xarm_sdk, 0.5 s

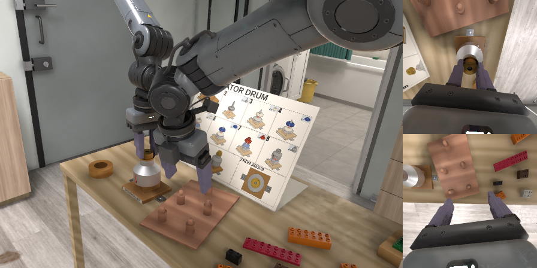R 264 -228 173, 29 5 -96, 18 -98 0, 80. L 329 1 124, 0 0 -100, -98 18 0, 31. Base. Camera -156 -654 537, 67 63 -40, 70 -71 6
right.set_servo_cartesian([263.7, -227.7, 173.3, 179.9, -17.1, 10.6])
right.set_gripper_position(721)
left.set_servo_cartesian([328.8, 0.5, 123.9, 179.9, 0.1, -100.5])
left.set_gripper_position(280)
base.move(0.0, 0.0, 0.0)

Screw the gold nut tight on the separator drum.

right.set_servo_cartesian([263.8, -227.8, 173.4, 179.9, -17.1, 10.6])
left.set_servo_cartesian([328.3, -0.3, 123.8, 179.9, 0.1, -163.3])
left.set_gripper_position(195)
base.move(0.1, -0.1, 0.0)
